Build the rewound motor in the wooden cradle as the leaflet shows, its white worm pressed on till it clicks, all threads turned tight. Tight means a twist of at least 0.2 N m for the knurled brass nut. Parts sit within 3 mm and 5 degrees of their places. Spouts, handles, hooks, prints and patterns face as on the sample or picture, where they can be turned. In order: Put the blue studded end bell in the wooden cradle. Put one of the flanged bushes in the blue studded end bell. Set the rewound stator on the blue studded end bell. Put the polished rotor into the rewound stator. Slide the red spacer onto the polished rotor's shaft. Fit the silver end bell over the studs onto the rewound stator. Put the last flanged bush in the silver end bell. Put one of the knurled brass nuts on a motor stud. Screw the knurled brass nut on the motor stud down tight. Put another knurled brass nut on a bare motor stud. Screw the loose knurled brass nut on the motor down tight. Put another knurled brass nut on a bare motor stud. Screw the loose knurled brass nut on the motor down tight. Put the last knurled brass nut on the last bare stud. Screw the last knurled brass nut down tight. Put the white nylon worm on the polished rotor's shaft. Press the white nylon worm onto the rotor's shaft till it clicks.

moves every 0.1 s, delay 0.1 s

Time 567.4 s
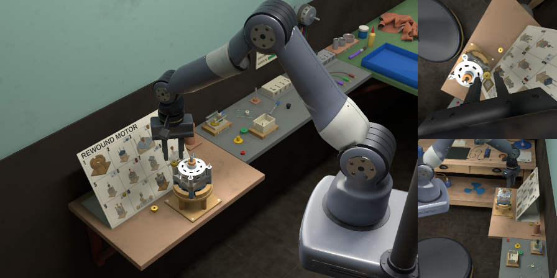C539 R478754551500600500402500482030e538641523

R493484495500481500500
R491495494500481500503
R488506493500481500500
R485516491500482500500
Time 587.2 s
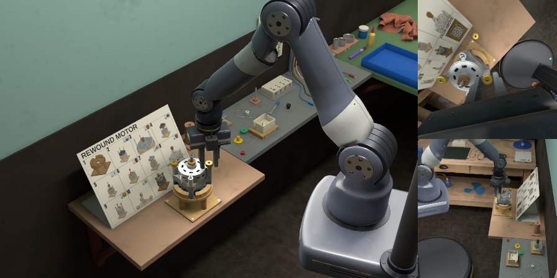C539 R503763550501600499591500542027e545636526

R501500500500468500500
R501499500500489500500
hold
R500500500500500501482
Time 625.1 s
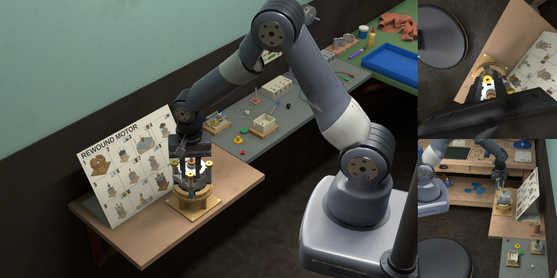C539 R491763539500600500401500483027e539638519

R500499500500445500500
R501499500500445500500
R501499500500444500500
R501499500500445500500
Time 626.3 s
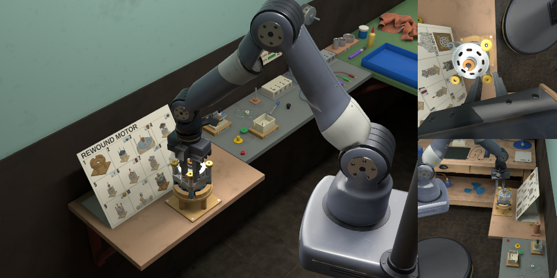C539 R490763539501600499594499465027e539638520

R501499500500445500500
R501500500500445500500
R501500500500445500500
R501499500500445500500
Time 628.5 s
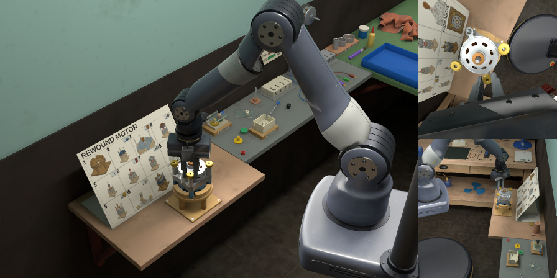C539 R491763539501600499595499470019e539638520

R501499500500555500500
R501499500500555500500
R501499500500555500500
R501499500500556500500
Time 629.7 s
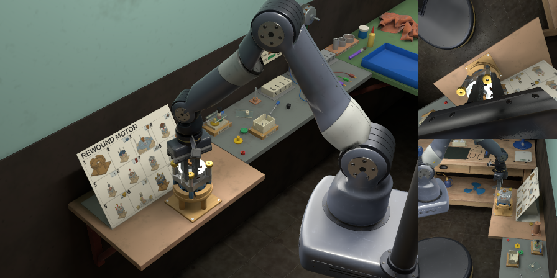C539 R491763539501600500405501468019e539638519

R501499501500555500500
R501499501500555500500
R501499501500555500500
R501499501500555500500
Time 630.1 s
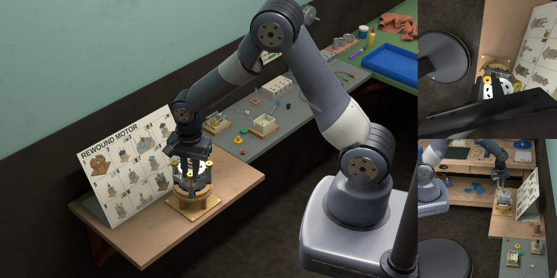C539 R490763539501600500408501540019e539638519

R501499501500555500500
R501499501500555500500
R501499501500555500500
R501499500500551500510
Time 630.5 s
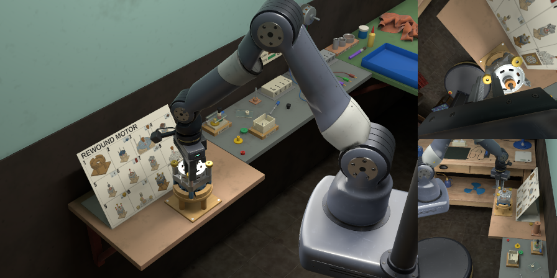C539 R490763539501600500479500598019e539638520

R501499500500531500508
R501499500500512500500
hold
hold
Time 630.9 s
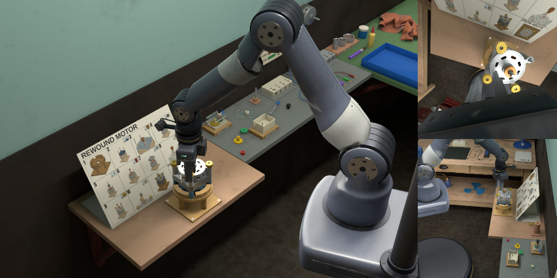C539 R491763539502600500518500598027e539638520

hold
R501500500500476500500
R501500500500453500500
R501499500500446500500
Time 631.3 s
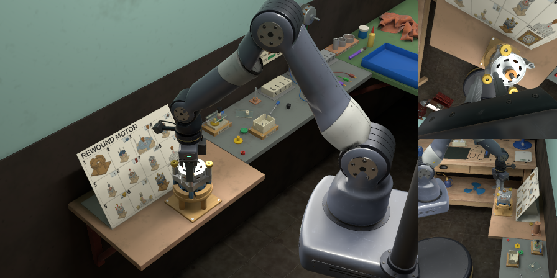C539 R491763539502600500482500598027e539638519

R501499500500446500500
R501500500500445500500
R501500501500444500500
R501499501500445500500
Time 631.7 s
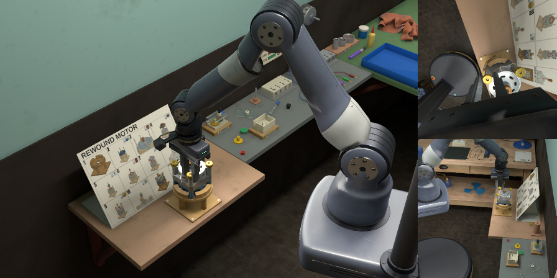C539 R491763539501600501415501553027e539638519

R501499500500445501500
R500499500500444500500
R500499500500445500500
R501500500500445500500
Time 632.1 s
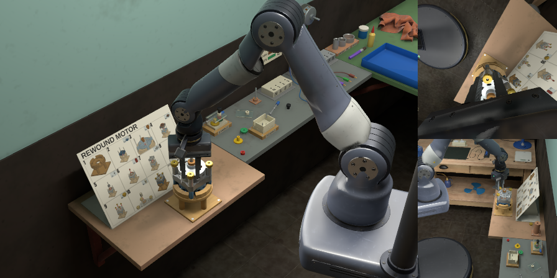C539 R490763539501600501401501483027e539638519

R501500500500445500500
R501499500500445500500
R501499500500445500500
R501499500500444500500
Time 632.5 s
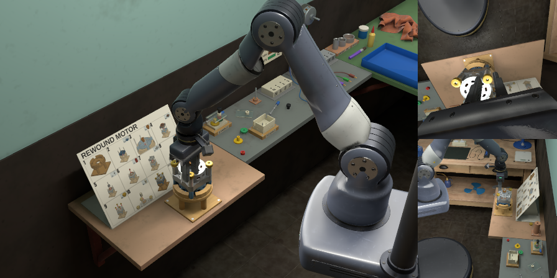C539 R491763539500600500456500410027e539638519

R500500500500445500500
R500500500500446500500
R501500500500445500500
R501499500500445500500
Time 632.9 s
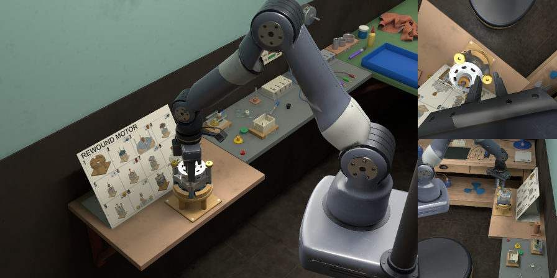C539 R490763539500600499537499407027e539638520

R501499500500445500500
R501499500500445500500
R501500500500445500500
R501500500500445500500
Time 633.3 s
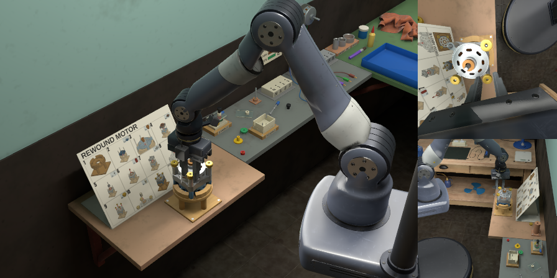C539 R491763539501600499594499465027e539638520

R501499500500445500500
R501499500500445501500
R501499500500445501500
R501499500500445500500
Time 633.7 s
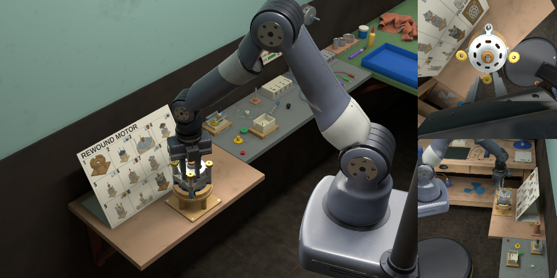C539 R491763539501600499593499537027e539638520

R500500500500449500500
R500500500500468500500
hold
R501499500500498500500
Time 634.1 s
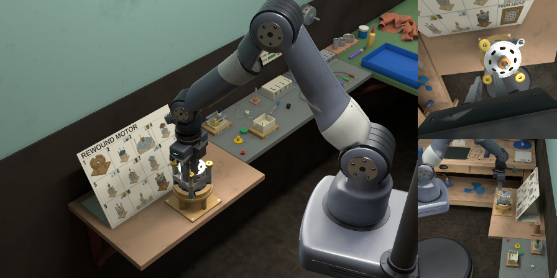C539 R491763539502600499556499583027e539638520

R501499500500500501482
hold
hold
hold
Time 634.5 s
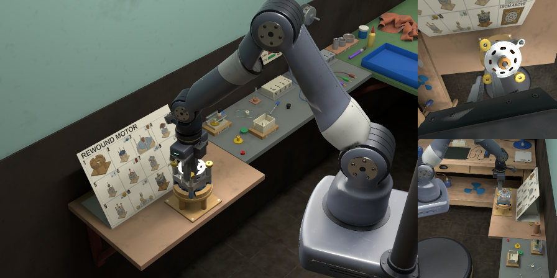C539 R491763539501600499556500583019e539638520

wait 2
R501500500500523500500
R501500500500546500500
R501500500500554500500
R501500500500555500500
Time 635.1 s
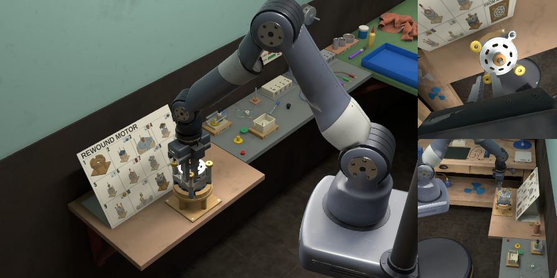C539 R491763539501600499586500551019e539638520

R501500500500556500500
R501500500500556500500
R501500500500554500500
R501500500499555500500
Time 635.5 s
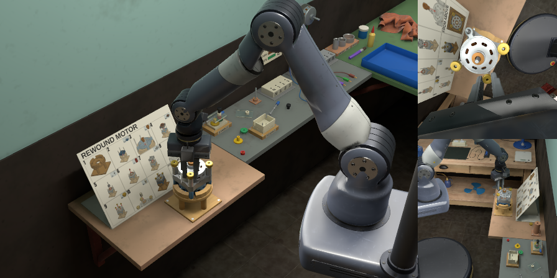C539 R491763539501600500595499469019e539638520

R501500500499555500500
R501500500499555500500
R501500500499555500500
R501500500500555500500
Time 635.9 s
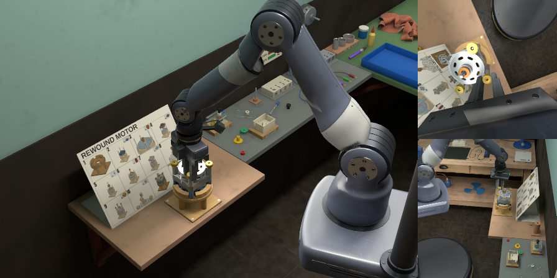C539 R490763539500600500551500414019e539638520

R501500500500556500500
R501500500500555500500
R501500500500555501500
R501500500500555501500
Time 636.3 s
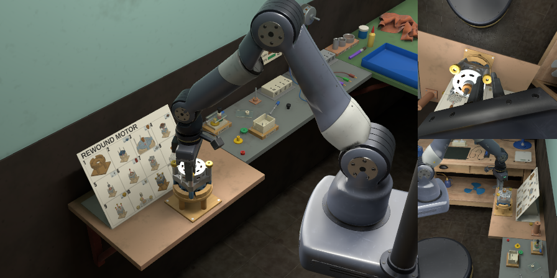C539 R490763539501600500460500408019e539638519

R501500501500555500500
R501500501500555500500
R501500500500555501500
R501500500500555501500
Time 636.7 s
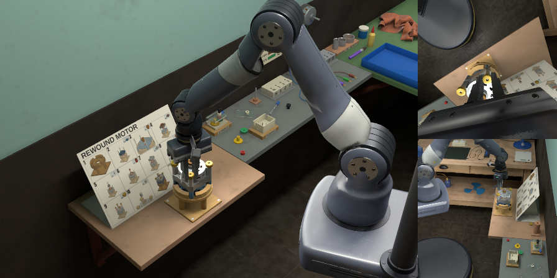C539 R491763539501600500409501458019e539638519

R501500500500555501500
R501500500500555501500
R501500500500555500500
R501500500500556500500
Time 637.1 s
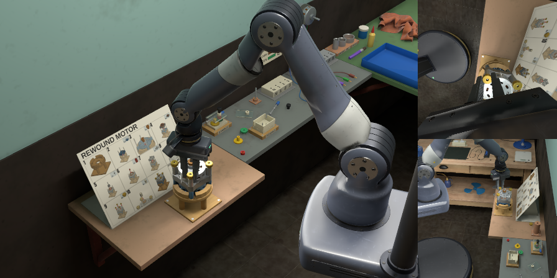C539 R491763539501600500413501549019e539638519

R501500500500555500500
R501500500500556500500
R501500500500557500500
R501500500500552500510
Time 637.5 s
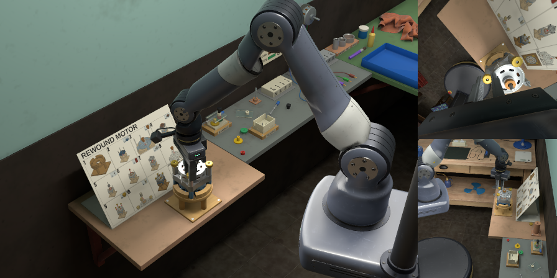C539 R491763539502600500477501597019e539638520

R501500500500534500507
hold
hold
R500499500500501500500
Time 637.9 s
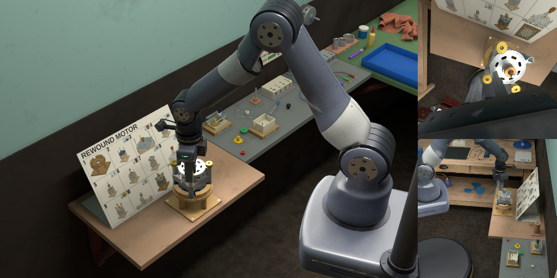C539 R491763539502600499516500599027e539638520

hold
hold
hold
R501499501500478500500
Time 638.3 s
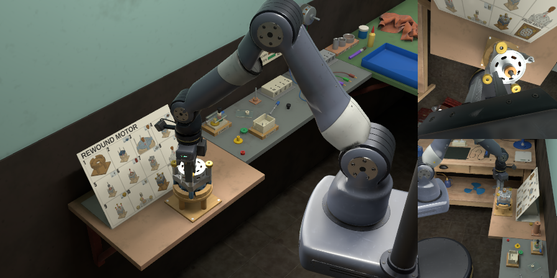C539 R490763539502600499517500598027e539639520

R501499501500456501500
R501500500500449501500
R501500500500449500500
R501499500500448500500
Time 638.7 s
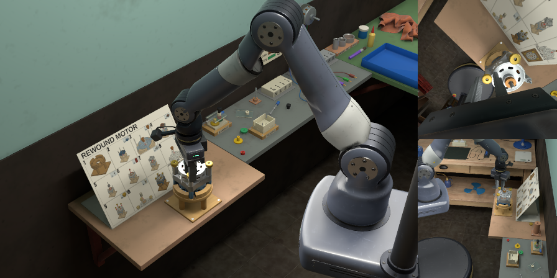C539 R491763539501600500457501590027e539638520

R501499500500448500500
R501499500500448500500
R500500500500448500500
R500500500500449500500
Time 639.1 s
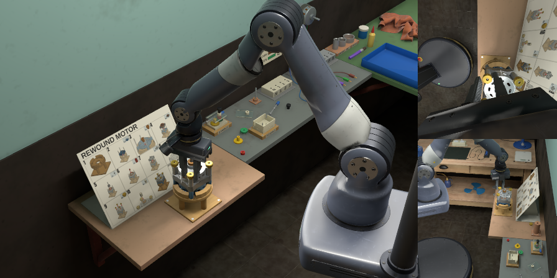C539 R491763539501600500403501524027e539638519

R501500500500448500500
R501499500500448501500
R501499500500449501500
R501499500500449500500
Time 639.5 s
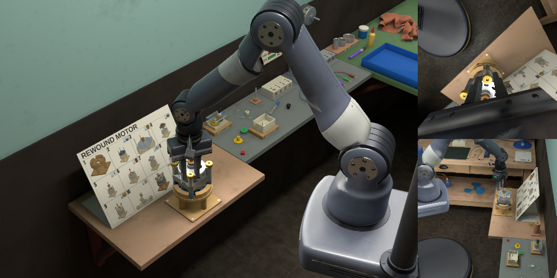C539 R491763539500600500414500448027e539638519

R501500500500448500500
R501500500500449500500
R501499500500449500500
R500499500500449500500
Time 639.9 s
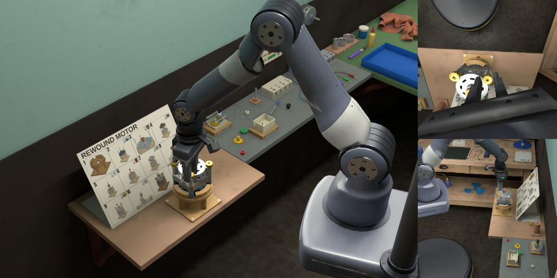C539 R491763539500600499476500403027e539638520

R500499500500448500500
R501500500500448500500
R501500500500449500500
R501500500500449500500
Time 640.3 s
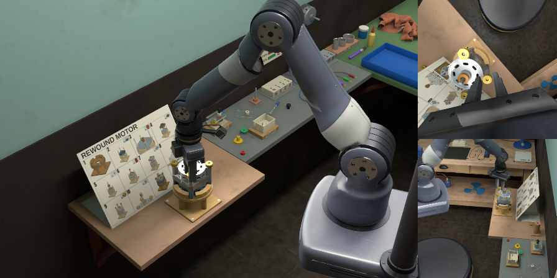C539 R490763539501600499552499415027e539638520

R501499500500449500500
R501499500500448501500
R501499500500451501500
R501499500501471500500
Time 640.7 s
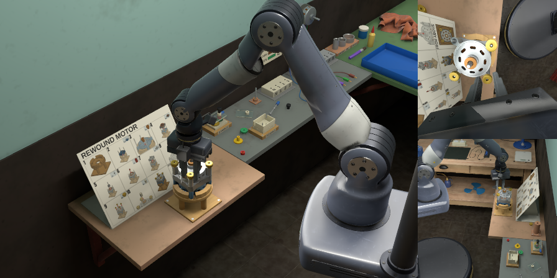C539 R491763539501600499597499474027e539638520

R501499500501489500500
hold
R501500500499501500483
hold
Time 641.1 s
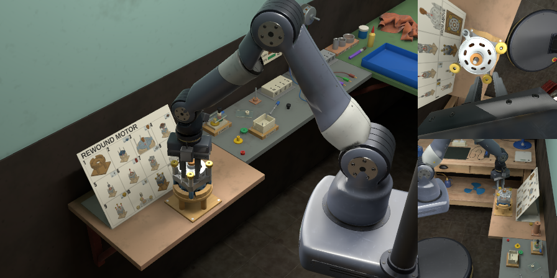C539 R491763539501600499599499483024e539638520

R500500501500500500500
hold
hold
hold
R501499500500520500500
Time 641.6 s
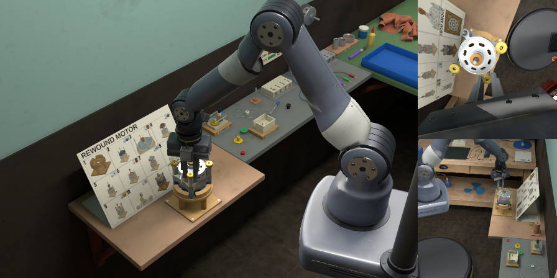C539 R491763539501600499599499483018e539638520

R501499500500540500500
R501500500500549500500
R501500500500549500500
R501500500500550500500
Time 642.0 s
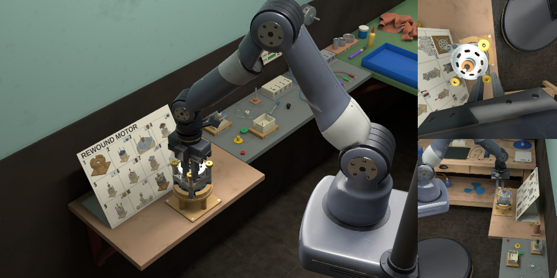C539 R490763539500600499569499428020e539638520

R501499500500550500500
R501499500500550500500
R501500500500549500500
R501500500500545500500
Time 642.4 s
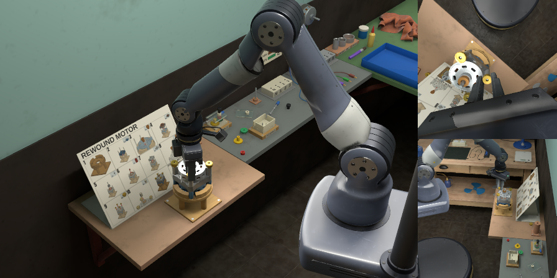C539 R490763539500600500504500400020e539638520

R501500500500540500500
R501500500500533500500
R501499500500524500500
R501499501500514500500
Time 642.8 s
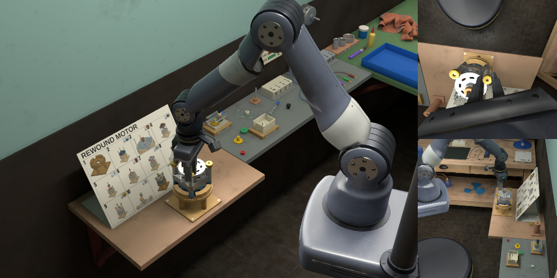C539 R491763539501600500458500409018e539638519

hold
R500499501
hold
R500499501500503501500
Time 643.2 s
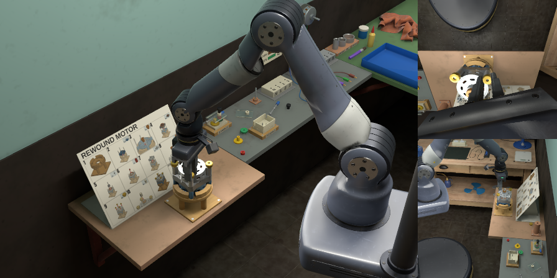C539 R491763539501600500454500411018e539638519

R500499501500517501500
R500499501500530500500
R501499501500529500500
R501500500500520500500
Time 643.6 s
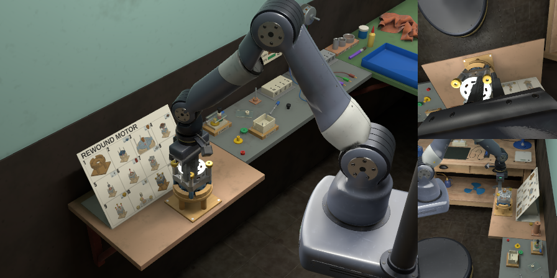C539 R490763539500600500430500429019e539638519

R501500500500512500500
R501499500500507500510
hold
hold
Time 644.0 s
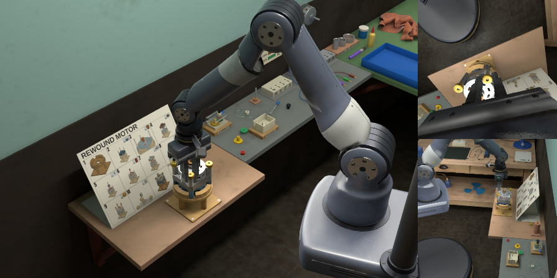C539 R490763539501600500422501437029e539638519

hold
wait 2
R501500500500483500500
R501500500500465500500
R501500500500459500500
